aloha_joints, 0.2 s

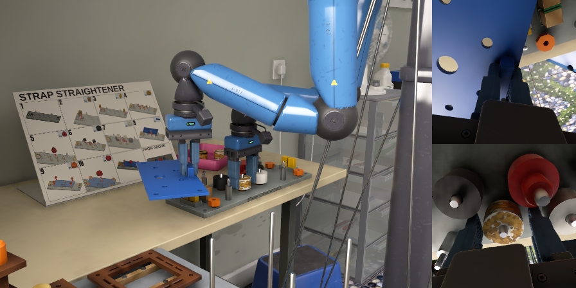R joints -55 3 96 0 -99 72, 295 89 26, 0 0 -100, -29 -96 1, 56. L joints 17 -12 126 0 -113 -64, 335 291 105, 0 0 -100, -73 -68 0, 13. Torso joints 686. Base. Camera -185 1143 404, 46 -86 -24, -88 -47 0
[0.291, -0.213, 2.193, 0.002, -1.979, -1.111, 0.14, -0.957, 0.048, 1.676, 0.000, -1.729, 1.250, 0.60, 0.686, 0.000, 0.000, 0.000]

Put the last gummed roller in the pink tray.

[0.290, -0.214, 2.196, 0.000, -1.978, -1.111, 0.00, -0.957, 0.046, 1.673, 0.000, -1.720, 1.250, 0.60, 0.686, 0.000, 0.000, 0.000]
